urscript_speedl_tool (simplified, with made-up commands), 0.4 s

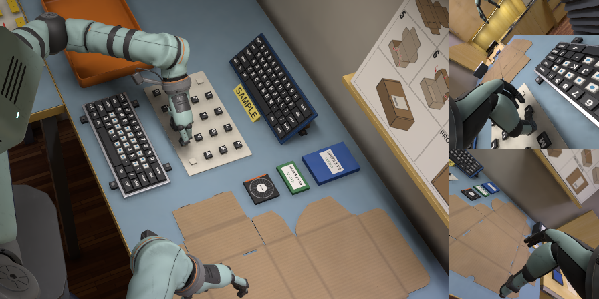R 61 1190 571, 0 100 0, 97 0 26, 81, tips 13 -10 103, 18 89 104, 3 90 105. L -7 1363 1045, 0 100 0, -43 0 90, 11, tips 14 -22 91, 14 -56 92, 5 -36 62. Base. Camera 1393, 6 80 60, 100 -7 0

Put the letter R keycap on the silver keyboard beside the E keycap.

right: speedl(in_tool([-0.001, 0.000, 0.000, 0.00, 0.00, 0.00]), a=5)
right: rq_move(0)
right: set_thumb([0.000, 0.000, 0.000])
right: set_index([0.000, 0.000, 0.000])
right: set_middle([0.000, 0.000, 0.000])
left: speedl(in_tool([-0.018, -0.018, 0.041, 0.00, 0.00, 0.01]), a=5)
left: rq_move(220)
left: set_thumb([0.000, 0.000, 0.000])
left: set_index([0.000, 0.000, 0.000])
left: set_middle([0.000, 0.000, 0.000])
set_base([0.000, 0.000, 0.000])
